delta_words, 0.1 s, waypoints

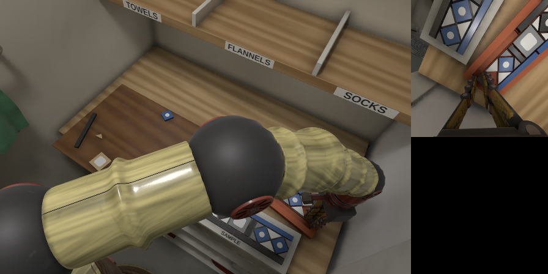R 347 804 258, 0 100 0, -5 0 100, 15. Base. Camera 845, 3 83 56, 100 -3 0

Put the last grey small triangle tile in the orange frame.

R right 0 close 3 B500500500
